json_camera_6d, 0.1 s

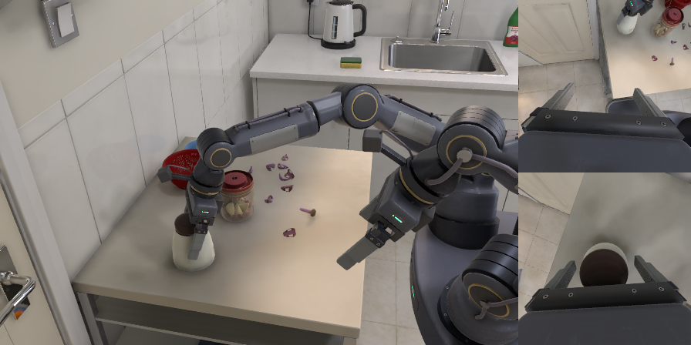R -153 142 1037, -30 85 44, -24 -51 83, 110. L 150 94 705, -46 60 65, 43 -50 76, 110. Base. Camera 1610, -3 -85 -53
{"right": {"position": [-0.153, 0.142, 1.037], "rotation": [-0.924, -0.139, -0.356, -0.242, -0.510, 0.826], "gripper": 0.110}, "left": {"position": [0.150, 0.094, 0.705], "rotation": [-0.776, -0.630, 0.026, 0.428, -0.496, 0.755], "gripper": 0.110}, "base": [0.000, 0.000, 0.000]}

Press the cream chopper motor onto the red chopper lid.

{"right": {"position": [-0.153, 0.142, 1.037], "rotation": [-0.924, -0.138, -0.356, -0.242, -0.510, 0.825], "gripper": 0.070}, "left": {"position": [0.150, 0.094, 0.705], "rotation": [-0.776, -0.630, 0.027, 0.428, -0.495, 0.756], "gripper": 0.110}, "base": [0.000, 0.000, 0.000]}
